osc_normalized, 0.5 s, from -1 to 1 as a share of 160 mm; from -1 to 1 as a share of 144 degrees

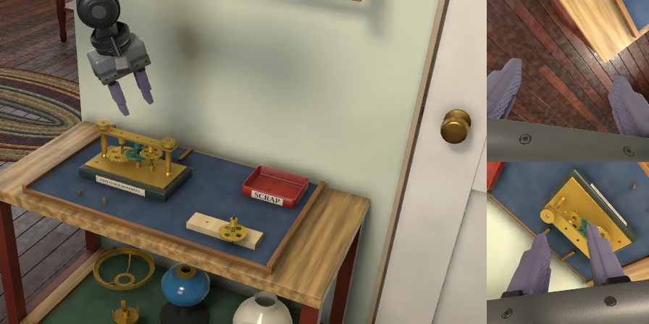R 315 -400 232, 28 -16 -95, -72 62 -32, 40. L 393 -11 262, -2 -16 -99, -79 -60 11, 94. Base. Camera -636 -917 723, 83 26 -50, 33 -94 6

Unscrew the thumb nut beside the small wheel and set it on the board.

[-0.002, -0.002, -0.082, 0.000, 0.000, 0.000, 0.14, 0.001, 0.000, -0.084, 0.000, 0.000, 0.000, -1.00, 0.002, 0.001, 0.000]
